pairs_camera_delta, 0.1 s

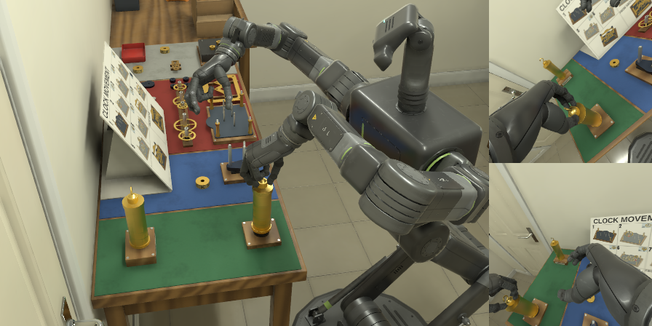R -80 -140 1342, 16 97 -20, -98 13 -17, 62, tips 15 8 125, 24 85 126, 7 85 125, -10 40 66, -21 39 59. L 42 39 1246, 1 79 61, 100 1 -3, 16, tips 15 -31 124, 23 -62 125, 5 -62 124, -10 -40 58, -21 -40 53. Base. Camera 969, 0 -79 -61

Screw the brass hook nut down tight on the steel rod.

R: position x=-1 y=+0 z=+0 grip=+1 thumb thumb_x=+0 thumb_y=+0 thumb_z=+0 index index_x=+0 index_y=+0 index_z=+0 middle middle_x=+0 middle_y=+0 middle_z=+0 ring ring_x=+0 ring_y=+0 ring_z=-1 little little_x=+0 little_y=+0 little_z=+0 | L: position x=-1 y=+0 z=+0 rotation rx=+0.5 ry=+21.9 rz=+17.4 grip=-15 thumb thumb_x=+0 thumb_y=-13 thumb_z=-4 index index_x=-1 index_y=+7 index_z=-2 middle middle_x=+1 middle_y=+4 middle_z=-2 ring ring_x=+0 ring_y=-1 ring_z=-2 little little_x=+0 little_y=+0 little_z=-1 | base forward=+0 left=+0 turn_left=+0.0
